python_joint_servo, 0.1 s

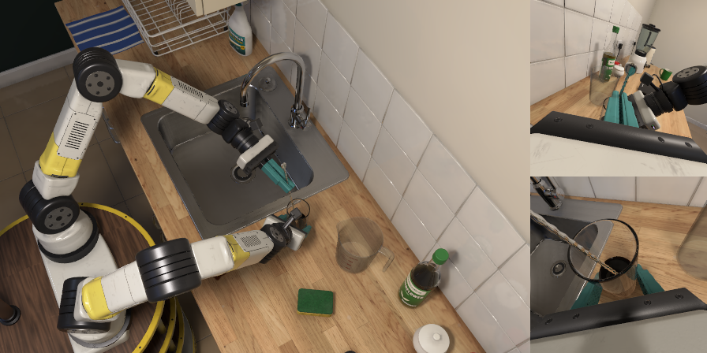R joints 28 28 23 117 70 8 69, 675 -148 962, 57 34 -74, 51 -86 0, 61. L joints 11 33 19 105 81 49 52, 665 -102 1117, 29 -92 -27, -94 -32 7, 3. Camera 264 -692 2337, 25 45 -86, 88 -47 1
right.servo_j([0.484, 0.495, 0.401, 2.047, 1.216, 0.148, 1.203])
right.gripper.move(0.061)
left.servo_j([0.189, 0.569, 0.336, 1.830, 1.415, 0.851, 0.899])
left.gripper.move(0.003)

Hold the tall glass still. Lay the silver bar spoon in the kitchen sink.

right.servo_j([0.483, 0.494, 0.401, 2.047, 1.216, 0.148, 1.205])
right.gripper.move(0.056)
left.servo_j([0.189, 0.569, 0.336, 1.830, 1.416, 0.852, 0.898])
left.gripper.move(0.000)
